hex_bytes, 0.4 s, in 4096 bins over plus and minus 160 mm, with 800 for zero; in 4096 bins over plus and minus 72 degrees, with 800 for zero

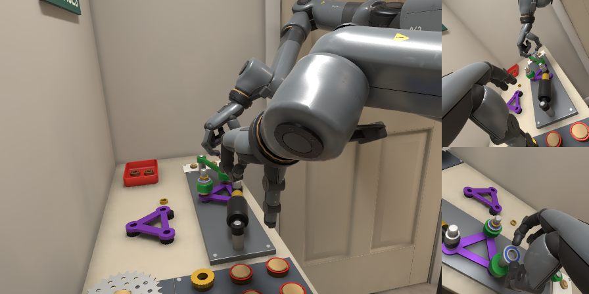R -8 284 803, 4 99 -11, -98 2 -21, 14, tips 16 25 109, 26 65 110, 6 45 64, -14 43 57. L 34 212 441, -12 94 31, 35 33 -87, 96, tips 17 13 122, 29 -106 123, 6 -108 124, -13 -40 67. Base. Camera 395, -2 31 95, 100 5 0

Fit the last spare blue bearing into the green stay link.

7E880D85E8047F2801FFF80F8047F7800800800800800800800800800800800800800800800000800800800800800800800800800800800800800800800
